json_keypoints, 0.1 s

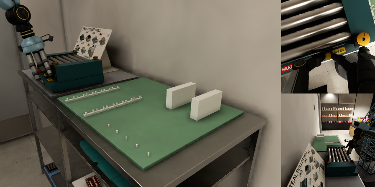R 600 110 102, 20 -20 -96, -68 -73 1, 16, tips 0 -21 175, 30 104 173, 0 19 177, -30 95 176. Base. Camera -88 -853 384, 81 47 -36, 50 -86 0
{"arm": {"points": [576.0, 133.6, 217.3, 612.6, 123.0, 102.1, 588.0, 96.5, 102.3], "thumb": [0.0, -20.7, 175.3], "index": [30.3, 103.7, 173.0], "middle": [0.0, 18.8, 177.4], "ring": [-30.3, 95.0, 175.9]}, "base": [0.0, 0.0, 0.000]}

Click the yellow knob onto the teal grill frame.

{"arm": {"points": [575.8, 134.7, 208.2, 607.6, 118.6, 93.1, 593.0, 102.9, 93.2], "thumb": [0.0, 1.8, 165.4], "index": [30.3, 107.7, 170.0], "middle": [0.0, -15.3, 159.9], "ring": [-30.3, 95.4, 175.9]}}
